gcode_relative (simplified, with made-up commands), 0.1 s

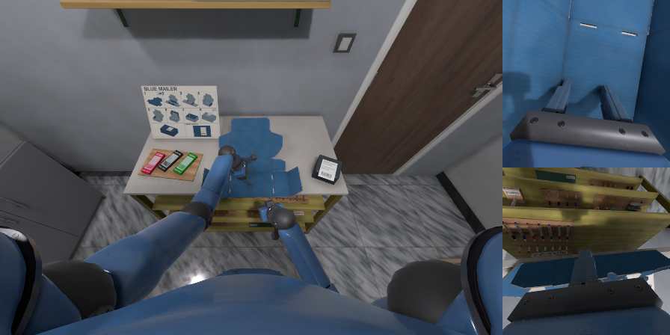R 429 -60 838, 53 23 -81, -31 95 7, 0. L 601 9 820, 0 -43 -90, -100 0 0, 56. Base. Head 0 55. Camera 100 0 1629, 58 0 -82, 0 -100 0

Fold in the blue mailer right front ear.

T1 G91 G1 X1.0 Y-18.7 Z1.0 A0.6 B3.2 C-2.7 S0.0
T2 G91 G1 X0.0 Y0.0 Z0.0 A0.0 B0.0 C0.0 S56.0
